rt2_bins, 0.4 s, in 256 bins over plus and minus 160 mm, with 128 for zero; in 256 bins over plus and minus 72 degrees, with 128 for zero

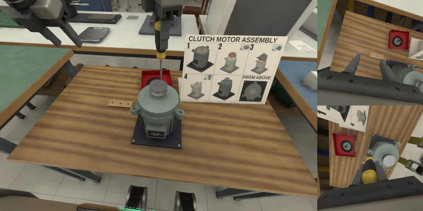R 481 40 326, 0 0 -100, -88 -48 0, 29. L 468 320 318, 41 2 -91, 3 -100 0, 56. Base. Head 6 51. Camera 115 8 490, 63 7 -78, 11 -99 0

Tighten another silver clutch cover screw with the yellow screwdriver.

0 127 128 134 128 128 140 254 128 128 128 128 128 128 124 128 128 128 128 128
